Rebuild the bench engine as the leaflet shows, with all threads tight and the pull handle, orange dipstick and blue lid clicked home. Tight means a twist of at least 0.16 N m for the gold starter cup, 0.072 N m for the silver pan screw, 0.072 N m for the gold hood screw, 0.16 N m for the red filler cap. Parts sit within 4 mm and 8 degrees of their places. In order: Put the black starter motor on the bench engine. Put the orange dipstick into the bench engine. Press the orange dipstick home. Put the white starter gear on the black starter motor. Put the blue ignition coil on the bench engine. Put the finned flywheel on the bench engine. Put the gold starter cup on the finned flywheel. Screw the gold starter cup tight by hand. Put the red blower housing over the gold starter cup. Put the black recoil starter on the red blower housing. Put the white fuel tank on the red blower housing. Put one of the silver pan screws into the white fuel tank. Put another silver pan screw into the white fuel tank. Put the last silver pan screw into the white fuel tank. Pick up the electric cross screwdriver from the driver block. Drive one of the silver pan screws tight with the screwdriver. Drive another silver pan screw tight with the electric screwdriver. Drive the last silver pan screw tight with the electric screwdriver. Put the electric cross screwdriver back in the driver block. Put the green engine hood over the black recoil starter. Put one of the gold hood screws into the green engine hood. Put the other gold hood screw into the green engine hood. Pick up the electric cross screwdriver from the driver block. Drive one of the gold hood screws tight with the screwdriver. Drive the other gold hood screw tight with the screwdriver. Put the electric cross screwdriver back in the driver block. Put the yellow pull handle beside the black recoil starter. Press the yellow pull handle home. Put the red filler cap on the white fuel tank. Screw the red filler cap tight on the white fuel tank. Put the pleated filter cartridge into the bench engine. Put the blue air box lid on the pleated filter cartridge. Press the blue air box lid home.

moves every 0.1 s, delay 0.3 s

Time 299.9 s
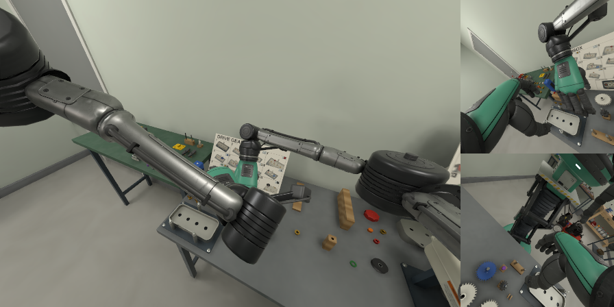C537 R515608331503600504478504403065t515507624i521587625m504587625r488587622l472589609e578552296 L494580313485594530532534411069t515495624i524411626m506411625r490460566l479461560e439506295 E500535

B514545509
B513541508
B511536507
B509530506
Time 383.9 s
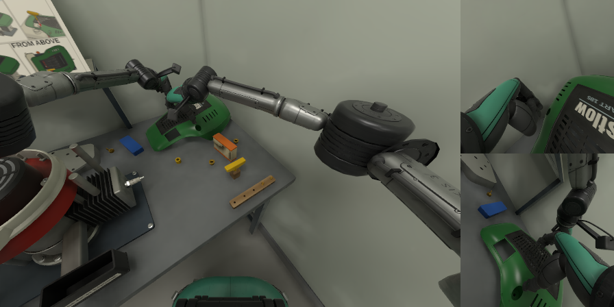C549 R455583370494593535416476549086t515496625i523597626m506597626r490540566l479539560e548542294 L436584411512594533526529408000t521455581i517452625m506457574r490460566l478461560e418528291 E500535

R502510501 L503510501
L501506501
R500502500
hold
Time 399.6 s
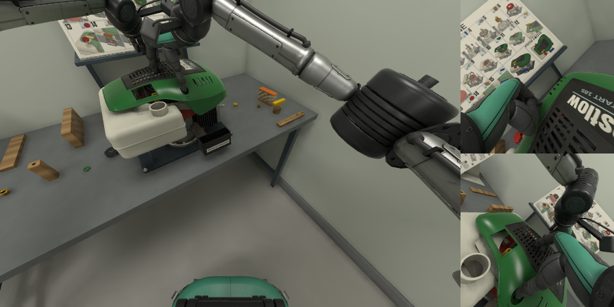C549 R455544362481595526420470552093t525483621i524591627m506591625r490542558l478541553e552532295 L438546396499597525524524406000t521456581i517453624m506457574r490460566l478461560e408511282 E500535

R499502503t491517505m500503500r500499502l501499502 L506503498i505525486
R498503502i500502500m500502500r500499503l501499503 L506502497
R498503502t491516504i500502500r500499503 L506502496
R499502502t491520505i500501500l501499502 L506503496
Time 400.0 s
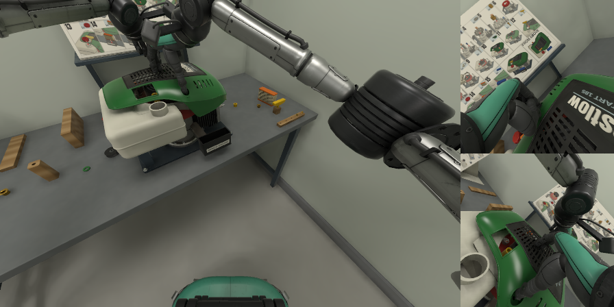C549 R455545363481595525420470553096t524482621i523594626m506594625r490542557l478542552e551532295 L438548396499597523523523406000t521456581i517453624m506457574r490460566l478461560e409512283 E500535

R499502502t492532507i500494501m500494500 L506504497i505523487
R498503503500499500500t493545506i499486502m500486500 L506505497
R498504504t493546505i499485501m500485499r500501498l500501498 L506506497
R498504503t493541506i500488501m500488500 Li505523488
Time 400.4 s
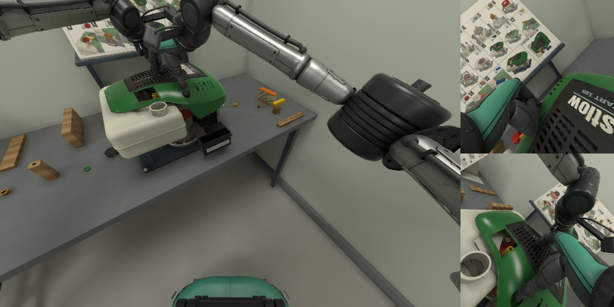C549 R455547363481595525420470553096t524480620i523596626m506597625r490541560l479541554e552533295 L438549397499597524524523406000t521456581i517454624m506457574r490460566l478461560e409512284 E500535

Rt492536506i500492501m500493500r500501497
Rt492529505i500497500m500499500r500501497l500501498 L505506499
Rt491524505i501500500m500501501
Rt491521505i501501500m500503501l500501498 Li505524487
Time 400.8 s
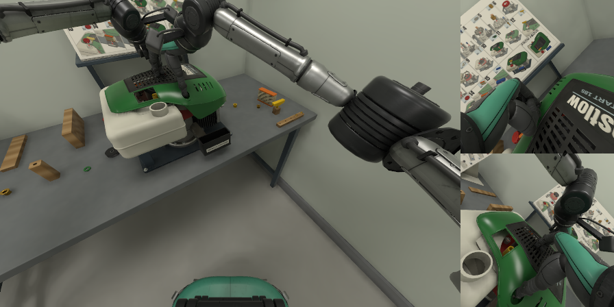C549 R455547363480594526421469552093t524484621i523592626m506590625r490542559l478541553e552534296 L438549397499597524524524406000t521456581i517452625m506457574r490460566l478461560e408513284 E500535

Rt491518505i501502500m500504501
R498504503t491516504i500503500m500506501r500500501l501499501 L505506499
R500504498r500499502l501499502 L506505501
R502504494t491519505i500501500m500502501r500499504l501498504 L506505503
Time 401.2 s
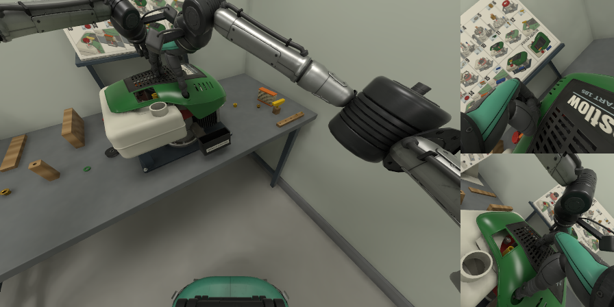C549 R455547363480594526421468552094t524482621i523593626m506590625r490543556l478542551e552534295 L438549397499597524524524406000t521456581i517453624m506457574r490460566l478461560e408513284 E500535

R503503492t493526505i501495500m501495500l500499502 L506504504
R503502490t495531504i500490501m501489500r499500500 L506503505i504518490
R504502489t497532503i500489501m501487500r500501498l500501498 L507503505499501500500
R504501489t499525502m500492500 L505499505
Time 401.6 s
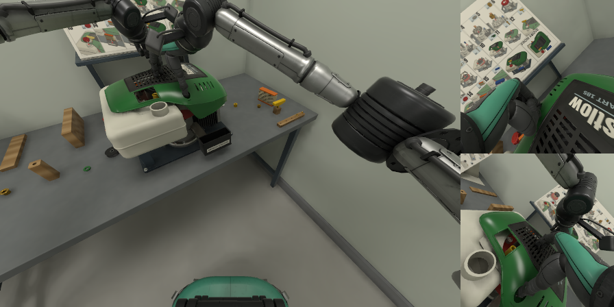C549 R456547361480595526421469553095t520487623i523597626m505598625r490542559l479540554e554534295 L438549398499597524523523406000t521456580i518458622m506457574r490460566l478461560e410513284 E500535

R503501488t500514501i501496500m500497500r500501497l501501498 L505498504
R502501490t501505500i501499500m500501500l500501498 L505498504
R500501493t502499500i501501500m500503500 Li502511494
Rt503499499i501498500m500501500 Li502509495
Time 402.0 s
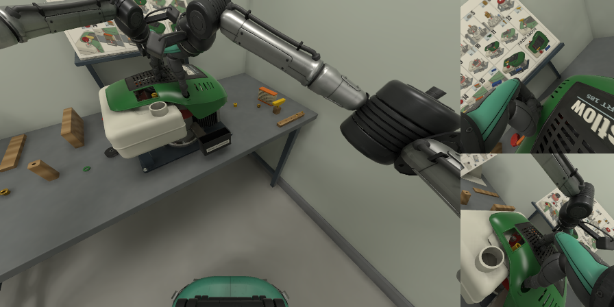C549 R458547357480594526421469552074t514502626i523592626m506590625r490542558l478541553e558535295 L438550400499597523523522405000t521456580i519462621m506457574r490460566l478461560e412514286 E500535

Rt503498499i501499499r500499501l501499502 Li502508496
Rt503497499r500499503l501499503 Li501507496
Rt503498500i500498500r500499504l501499503 L504500501i501506497
R500500499t503494500i500505500m500506500r500499504l501499503 L504500502i501504498
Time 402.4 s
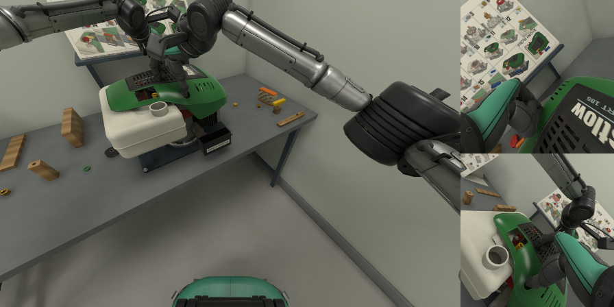C549 R459547355481595526420469552071t512506626i523592626m506591625r490543556l478542551e560536295 L439550401499597523523522405000t521458581i519463620m506457574r490460566l478461560e414514287 E500535

Rr500499503l500499503 L504499503
Rt502495500r500499503 L503499504i500502499
Ri500501500m500501500r500499505l500499504 L503500504i500501499
Rt503492499i500501500m500502500l501499503 Li500499500
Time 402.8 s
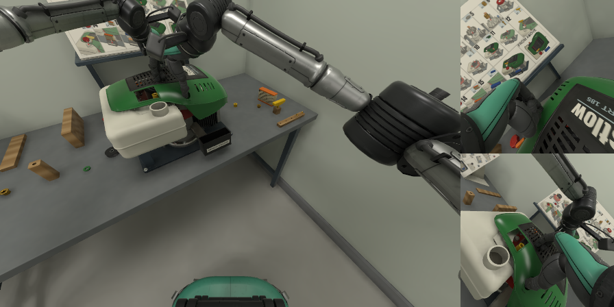C549 R458547355481595525420470552074t513503625i523592625m506592625r490541560l479540554e559536295 L439550401499597523523522405000t521458581i519462621m506457574r490460566l478461560e414514287 E500535

Rt504491499i500501500r500500502
Rt505490499r500500501l500500501 Li499494503
Rt504494499 Li498492504
Rt501500500 L501500500500500500500i498491504
